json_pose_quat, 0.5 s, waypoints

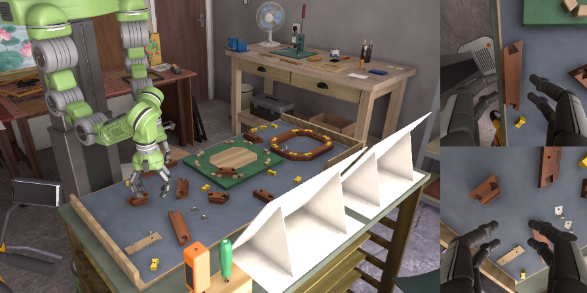R 514 -272 984, 0 0 -100, 85 52 0, 50, tips 18 -33 146, 18 33 146, -18 33 146, -18 -33 146. L 348 -42 939, 0 0 -100, 93 -37 0, 52, tips 18 34 147, 18 -34 147, -18 -34 147, -18 34 147. Base. Camera 1182 -979 1633, -45 77 -46, 87 50 -2
{"right": {"position": [0.514, -0.272, 0.984], "rotation": [0.001, -0.490, -0.872, -0.001], "gripper": 0.050, "thumb": [0.018, -0.033, 0.146], "index": [0.018, 0.033, 0.146], "middle": [-0.018, 0.033, 0.146], "ring": [-0.018, -0.033, 0.146]}, "left": {"position": [0.348, -0.042, 0.939], "rotation": [0.001, 0.829, 0.559, 0.001], "gripper": 0.052, "thumb": [0.018, 0.034, 0.147], "index": [0.018, -0.034, 0.147], "middle": [-0.018, -0.034, 0.147], "ring": [-0.018, 0.034, 0.147]}, "base": [0.000, 0.000, 0.000]}

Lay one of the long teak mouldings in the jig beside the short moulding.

{"left": {"position": [0.344, -0.039, 0.912], "rotation": [0.001, 0.826, 0.563, 0.001], "thumb": [0.018, 0.035, 0.147]}}
